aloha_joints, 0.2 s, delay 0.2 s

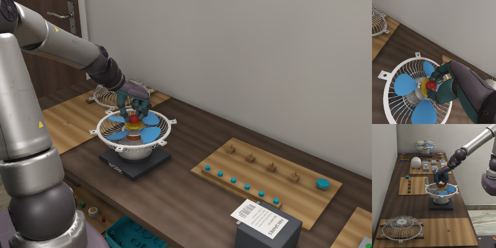R joints -75 23 -48 107 -19 33 65, 490 213 157, -1 0 -100, 96 -29 -1, 21, tips 16 28 124, 24 64 125, 6 65 125, -10 43 56, -22 42 51. Torso joints 635. Base. Camera -205 -542 751, 67 53 -52, 64 -77 3
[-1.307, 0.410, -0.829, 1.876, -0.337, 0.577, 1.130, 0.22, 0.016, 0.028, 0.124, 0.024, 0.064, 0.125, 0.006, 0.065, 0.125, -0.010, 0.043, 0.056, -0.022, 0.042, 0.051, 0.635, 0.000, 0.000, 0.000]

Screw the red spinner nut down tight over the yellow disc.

[-1.295, 0.749, -0.945, 1.498, -0.052, 1.270, 1.759, 0.07, 0.017, 0.048, 0.118, 0.022, 0.054, 0.122, 0.006, 0.056, 0.121, -0.010, 0.043, 0.056, -0.021, 0.041, 0.052, 0.635, 0.000, 0.000, 0.000]
